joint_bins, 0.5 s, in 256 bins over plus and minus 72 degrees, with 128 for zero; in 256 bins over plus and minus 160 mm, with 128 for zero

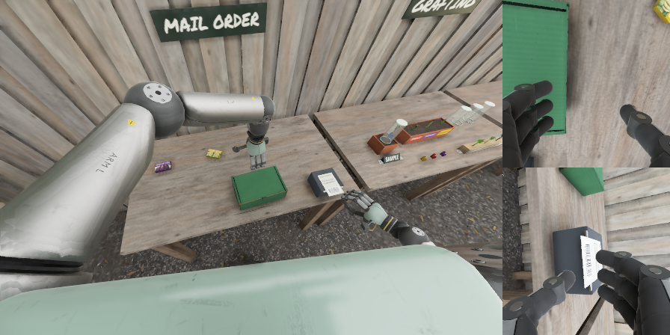R joints 23 77 -109 81 65 25 85, 388 -458 93, 81 51 -30, 32 4 95, 24, tips 0 -22 145, 23 20 146, 0 20 146, -23 20 147. L joints 93 -11 -120 60 -64 7 -4, 607 -71 167, 18 4 -98, 96 20 18, 76, tips 0 48 145, 23 -45 146, 0 -46 147, -23 -45 147. Torso joints 909. Base. Head -6 55. Camera 126 -12 775, 57 -6 -82, -10 -99 0

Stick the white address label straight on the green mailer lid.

130 124 130 127 123 126 126 50 128 128 128 128 128 128 128 128 128 128 128 128 128 128 128 128 128 128 128 155 128 128 128 128 128 128 128 128 128 128 128 128 128 128 128 128 128 128
